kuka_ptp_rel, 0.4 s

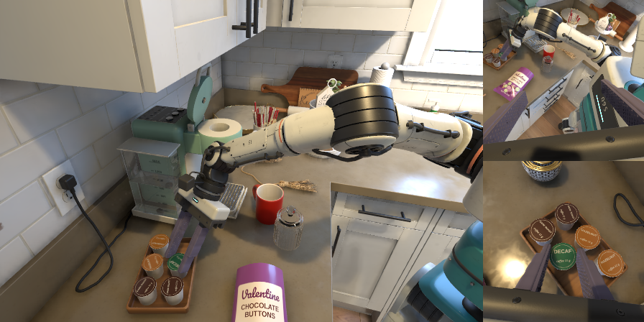R joints 112 0 128 87 102 60 73, 590 -449 55, 55 15 -82, 26 -96 0, 44. L joints 116 40 -60 87 -34 91 -3, 326 54 497, -20 -76 -62, -94 -2 33, 128. Torso joints 406. Camera 656 -41 574, -42 -73 -54, -87 50 0

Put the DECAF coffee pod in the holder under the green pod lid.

R: PTP_REL {A1 5.91, A2 -2.85, A3 -3.73, A4 3.24, A5 -3.65, A6 1.96, A7 5.23}
R: GRIP(42.6)
